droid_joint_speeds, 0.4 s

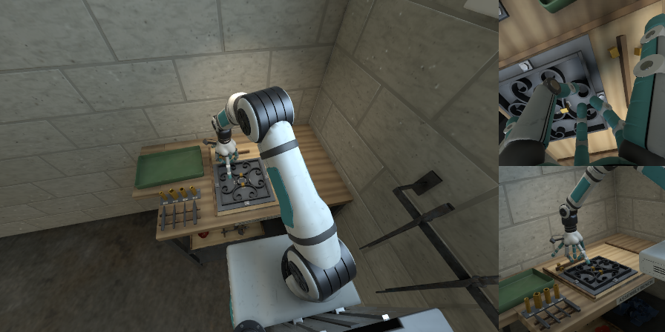R joints -17 45 89 0 46 90, 632 175 98, 0 0 -100, 29 -96 0, 27, tips 0 -21 146, 113 -37 129, 13 18 146, -12 17 146, -113 -37 129. Torso joints 777. Base. Camera 16 175 854, 59 -11 -80, -18 -98 0

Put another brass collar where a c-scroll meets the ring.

[-0.05, 0.45, -0.81, -0.03, 0.37, 1.27, 0.83, 0.000, 0.000, 0.000, 0.000, 0.000, 0.000, 0.000, 0.000, 0.000, 0.000, 0.000, 0.000, 0.000, 0.000, 0.000, 0.000, 0.000, 0.000, 0.000]
